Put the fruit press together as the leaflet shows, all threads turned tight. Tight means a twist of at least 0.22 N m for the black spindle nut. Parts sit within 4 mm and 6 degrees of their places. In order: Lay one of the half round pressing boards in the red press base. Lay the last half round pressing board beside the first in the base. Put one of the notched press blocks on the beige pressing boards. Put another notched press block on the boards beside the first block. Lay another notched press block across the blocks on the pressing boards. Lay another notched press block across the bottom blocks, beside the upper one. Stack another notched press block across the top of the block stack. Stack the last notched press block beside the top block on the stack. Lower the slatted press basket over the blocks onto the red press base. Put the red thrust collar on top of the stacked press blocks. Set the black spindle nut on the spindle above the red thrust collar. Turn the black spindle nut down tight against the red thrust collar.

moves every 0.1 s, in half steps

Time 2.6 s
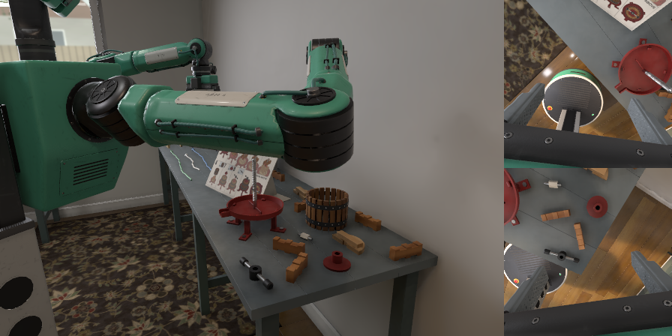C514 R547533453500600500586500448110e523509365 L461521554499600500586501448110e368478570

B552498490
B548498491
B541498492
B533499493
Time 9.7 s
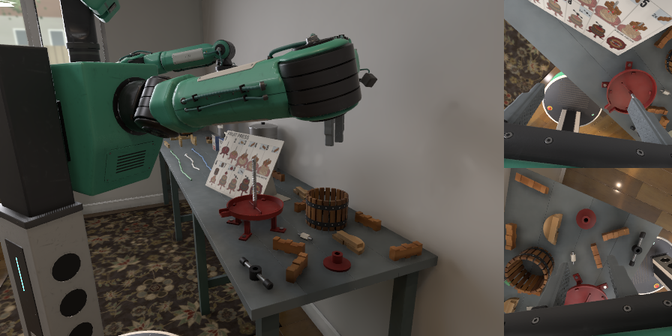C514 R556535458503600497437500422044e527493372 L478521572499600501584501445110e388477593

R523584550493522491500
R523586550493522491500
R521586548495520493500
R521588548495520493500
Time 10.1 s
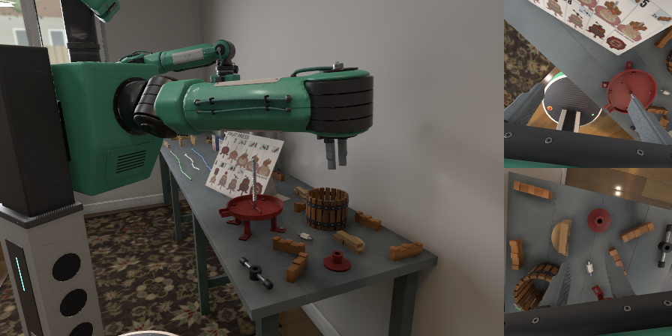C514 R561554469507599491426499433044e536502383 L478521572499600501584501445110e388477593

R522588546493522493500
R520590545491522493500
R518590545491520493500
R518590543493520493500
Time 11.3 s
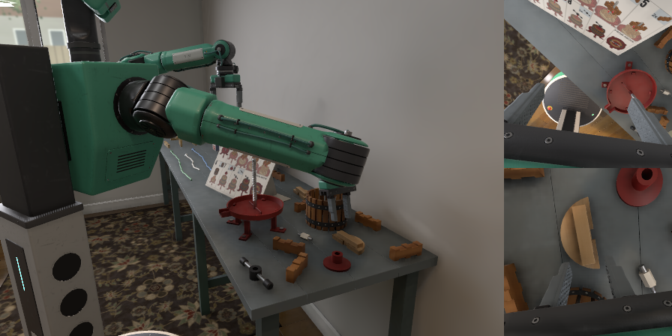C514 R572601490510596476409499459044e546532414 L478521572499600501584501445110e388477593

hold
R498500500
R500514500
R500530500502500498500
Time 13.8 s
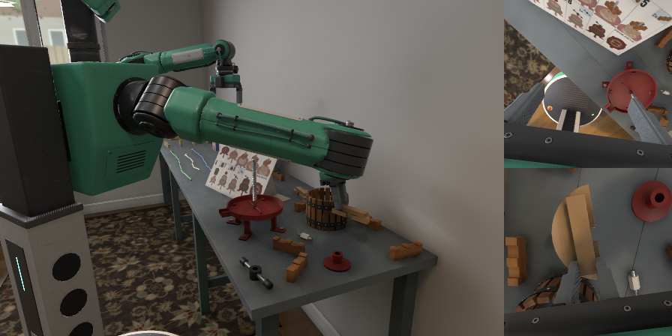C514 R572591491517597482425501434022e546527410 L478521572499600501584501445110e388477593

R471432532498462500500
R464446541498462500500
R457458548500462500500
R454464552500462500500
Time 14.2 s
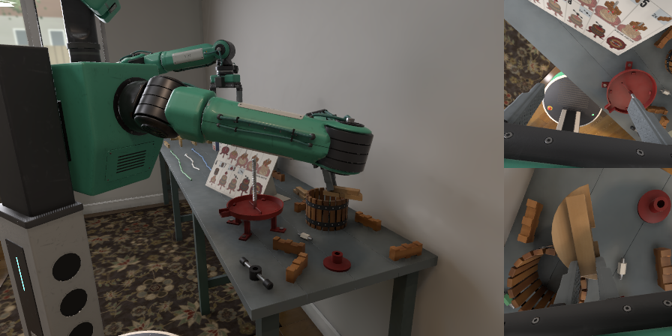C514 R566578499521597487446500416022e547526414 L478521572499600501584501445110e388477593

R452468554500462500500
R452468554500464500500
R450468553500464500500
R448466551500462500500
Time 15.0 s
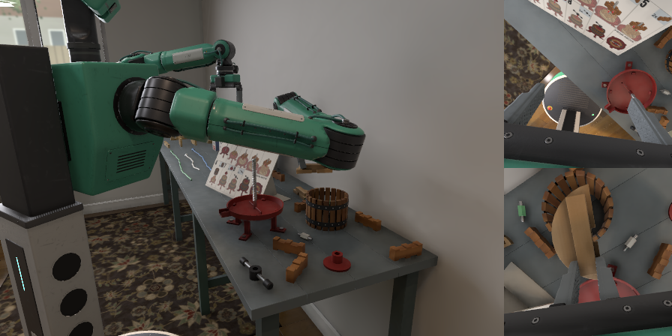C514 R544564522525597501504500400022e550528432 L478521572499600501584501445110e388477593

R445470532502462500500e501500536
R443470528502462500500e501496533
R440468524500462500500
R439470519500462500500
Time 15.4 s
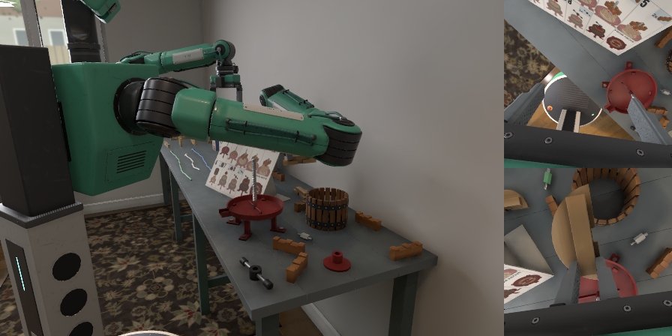C514 R532558528524597508532500405022e550527439 L478521572499600501584501445110e388477593

R439470517500462500500
R437470513500462500500e502480529
R436470507500464500500e505470521
R435470503500464500500e503478523
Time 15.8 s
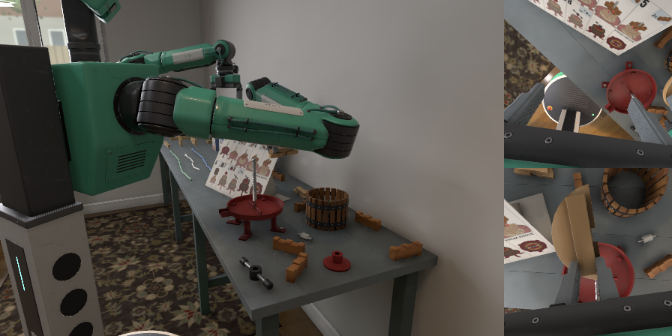C514 R521553531521597514554500416022e550524444 L478521572499600501584501445110e388477593

R433472500500462500500
R434474498500462500500e501488522
R432472494500462500500e503470519
R431472488500462500500e504470517
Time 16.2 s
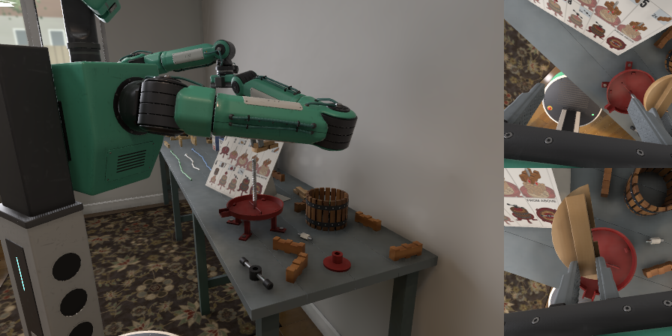C514 R506547531516597520578500437022e551519449 L478521572499600501584501445110e388477593

R430472484502462500500
R428474481500462500500
R431476478500462500500
R435484476500462500500
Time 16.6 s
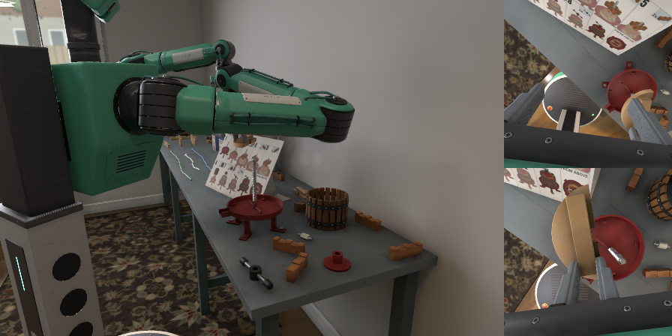C514 R491542527510597524593500462022e550516454 L478521572499600501584501445110e388477593

R443494473500462500500
R456508469500462500500
R470524467500464500500
R491548466500464502500
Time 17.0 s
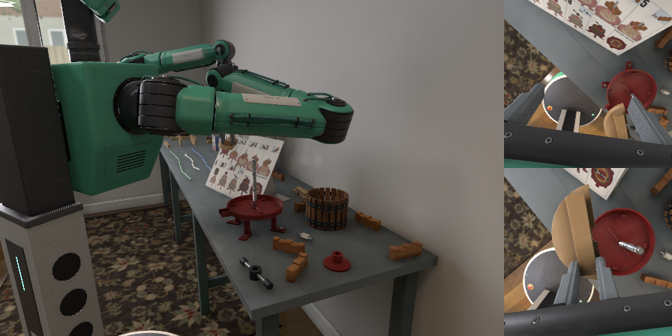C514 R482544521503597526599500490022e550518453 L478521572499600501584501445110e388477593

R509566465500464500500
R527580466502466500500
R537588467502470500500
R543592468500474500500
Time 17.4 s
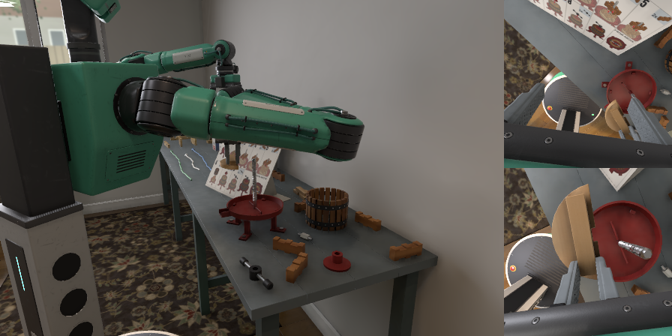C514 R487561514496597526599501515022e550525432 L478521572499600501584501445110e388477593

R545590470500476498500
R542582474500478498500
R538572477500480500500
R529552482500486500500
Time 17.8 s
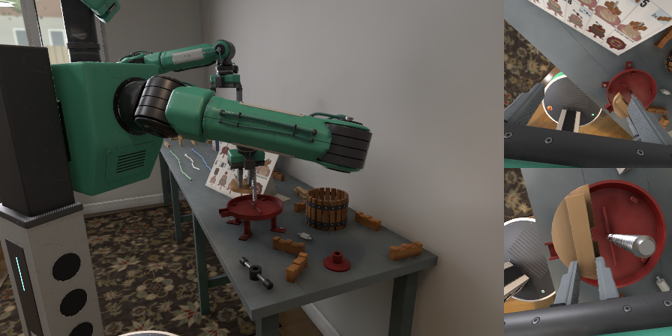C514 R496579508491597525595500531022e548526415 L478521572499600501584501445110e388477593

R518534487500492500500
R507514495500496498500
R500502498
hold
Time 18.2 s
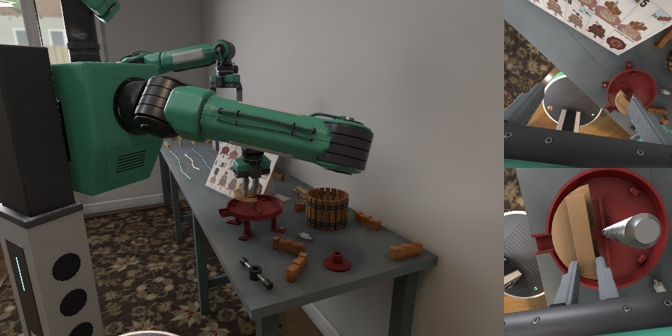C514 R499584506491597524594500535022e547525411 L478521572499600501584501445110e388477593

hold
R506514503
R513532506
R511540506498500498500
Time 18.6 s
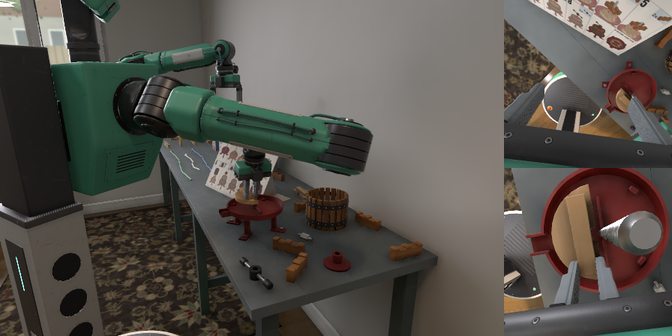C514 R500587507491597524594500535022e547526411 L478521572499600501584501445110e388477593

R508538503
R502530500
R498522500
R496516499
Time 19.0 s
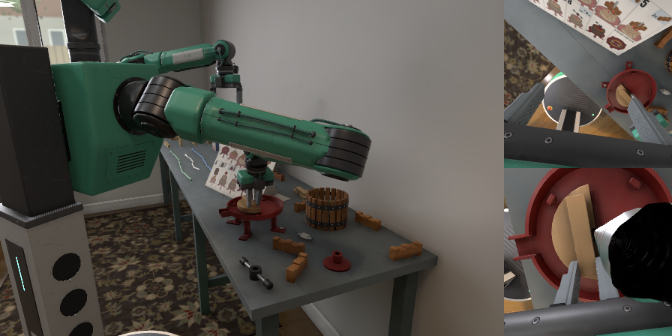C514 R502595508492597523594499535022e546529412 L478521572499600501584501445110e388477593

R496514499
R498508500
hold
hold
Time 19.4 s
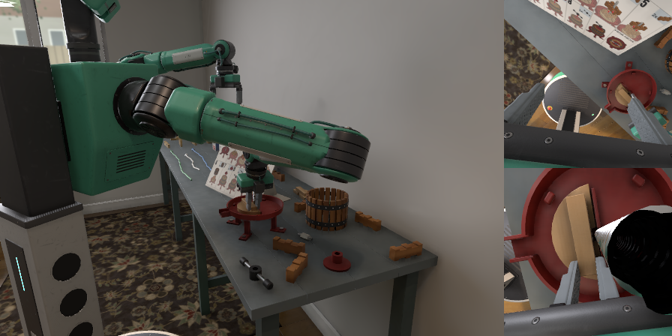C514 R502597508492597523594499535022e546530412 L478521572499600501584501445110e388477593

R498496500
R498492500
R498492500500502500500
R500494500
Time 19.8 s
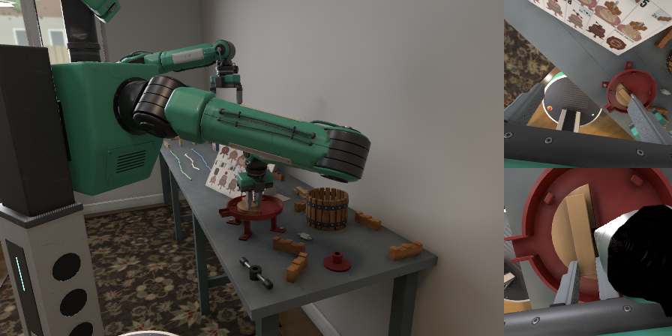C514 R502596508492597523594499534022e546530412 L478521572499600501584501445110e388477593

R500498498
R498502498
R498506500
R498506502
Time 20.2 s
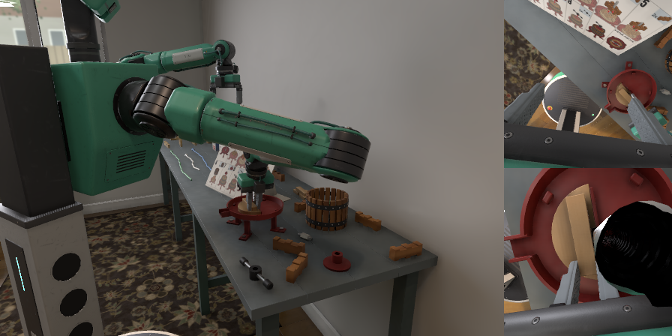C514 R502597507492597523594499535022e546530412 L478521572499600501584501445110e388477593

R498502500
hold
hold
R498502500500500500510
R498502500500500500509
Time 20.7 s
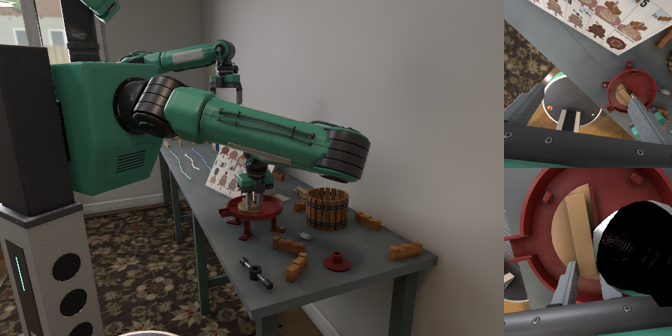C514 R502597507492597523594499535032e546530412 L478521572499600501584501445110e388477593

hold
hold
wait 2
R498476498
R501454496
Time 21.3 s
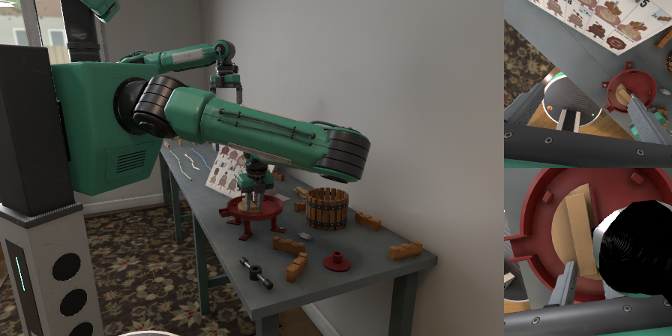C514 R502597507492597523594500535031e546529412 L478521572499600501584501445110e388477593

R505452497
R512464500
R533476507500502500500
R555484514
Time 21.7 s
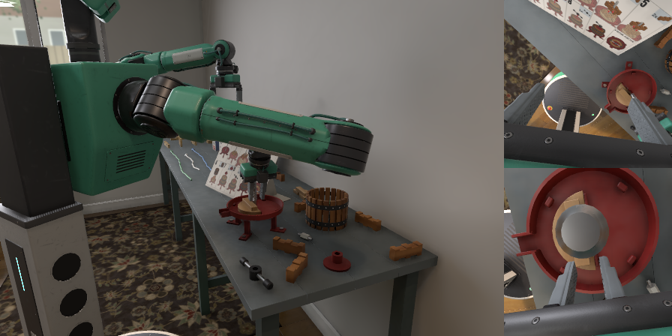C514 R506588508492597523594499534031e546525410 L478521572499600501584501445110e388477593

R576486521500502500500
R591486530
R597486541500502500500
R598488549500504500500
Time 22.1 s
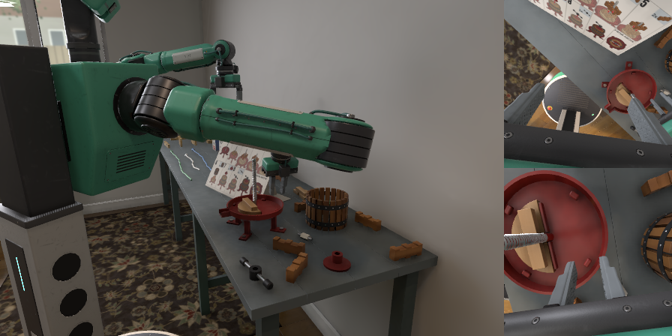C514 R525585514492597523594500533031e547524410 L478521572499600501584501445110e388477593

R592490560
R583494571502504498500e511512564
R571500583
R561504592500504498500
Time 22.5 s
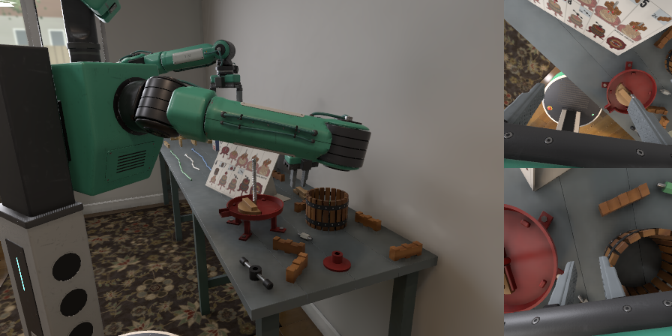C514 R544584529492597524595500531031e549526423 L478521572499600501584501445110e388477593

R546510598500504500500
R533512604
R520516608502502498500
R512518611502504498500
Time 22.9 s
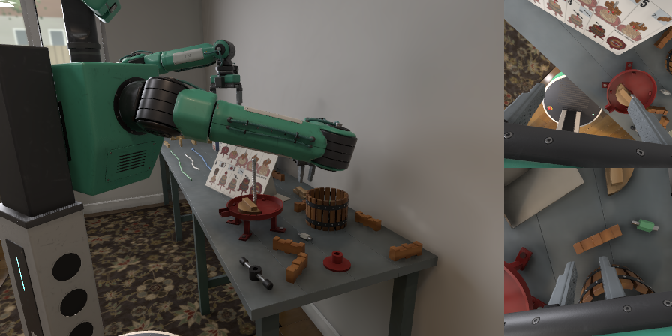C514 R553587551492597524596501529031e548533445 L478521572499600501584501445110e388477593

R506522610
R504526610500502498500e468512619
R511534603
R519536592
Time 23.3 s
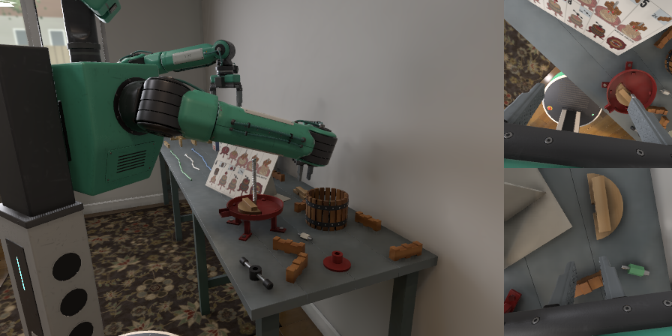C514 R556592571492597525596501527031e542536469 L478521572499600501584501445110e388477593

R520534572
R514524553
R506512527
R499502508
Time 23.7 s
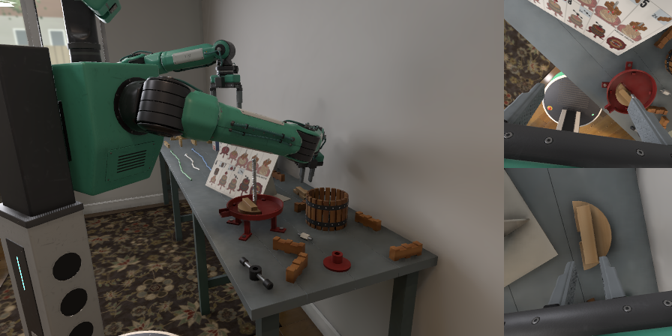C514 R560599586492597525596501527031e535537483 L478521572499600501584501445110e388477593

R498498500
hold
R496502499500502500514
R496516499
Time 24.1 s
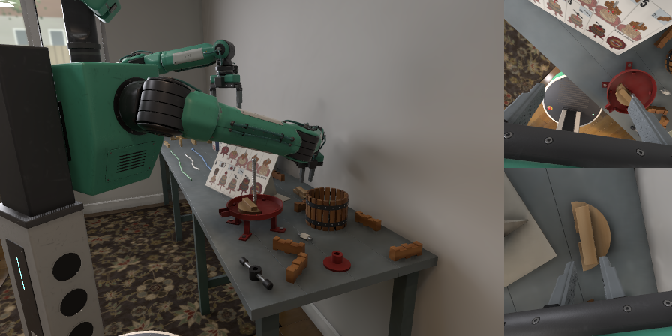C514 R560599586493597525596500527040e535537483 L478521572499600501584501445110e388477593

R498534500500500498500
R498548500
R498552500500502498500
R498546500
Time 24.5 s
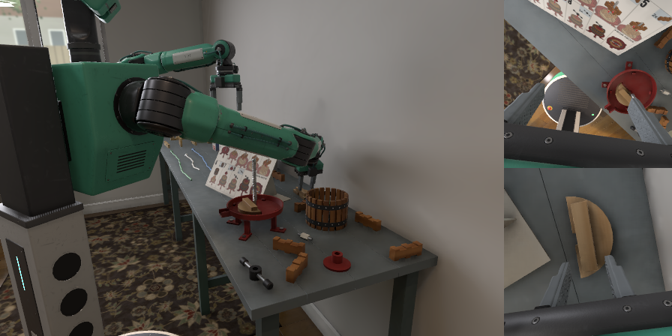C514 R560609586494597525597500526045e532541485 L478521572499600501584501445110e388477593

R498534500
R498516498
hold
hold
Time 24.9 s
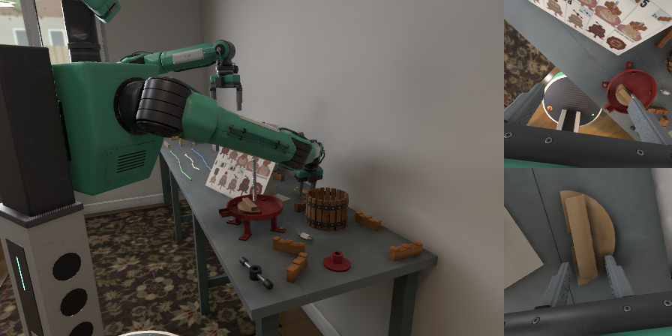C514 R561614586494597525597499526045e531543486 L478521572499600501584501445110e388477593

hold
R496496499500500500460
R496496499500500500460
R498496500500500500465
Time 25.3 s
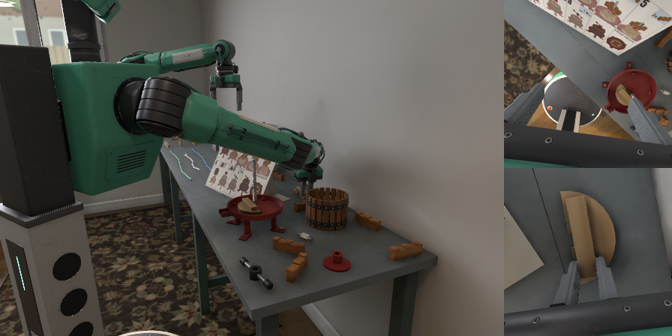C514 R561614586494597525597500526022e531543486 L478521572499600501584501445110e388477593

hold
hold
hold
R496478497
R496458497e509480493
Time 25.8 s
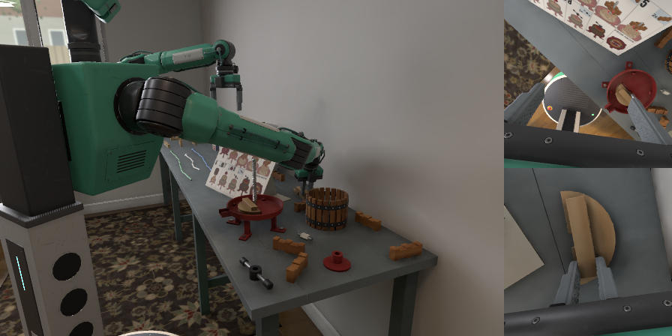C514 R561613586494597525597500526022e531543486 L478521572499600501584501445110e388477593

R495456491e514480488
R491464480502498500500e519488479
R483466465
R477460448500498500500
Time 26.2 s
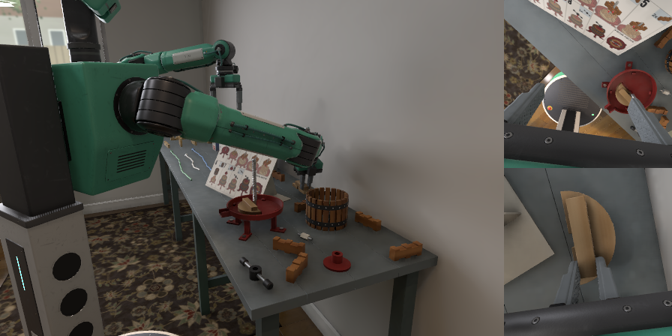C514 R559605582494596526596499526022e537539479 L478521572499600501584501445110e388477593

R470454431500496500500
R464448418500496502500
R459448411500496502500
R457450411500494502500
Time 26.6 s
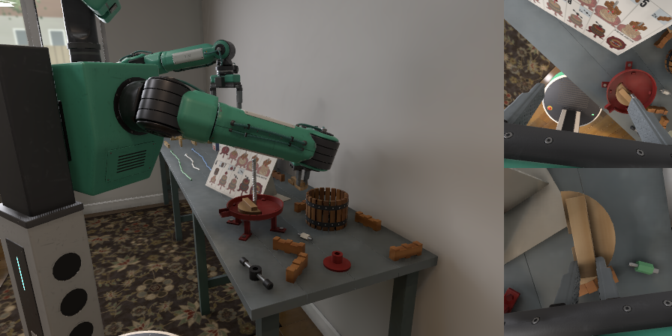C514 R553597568493596525596499528022e545537459 L478521572499600501584501445110e388477593

R455454410e522478416
R453460410498496500500e518476418
R451464408498494500500e514476421
R449468408500494502500
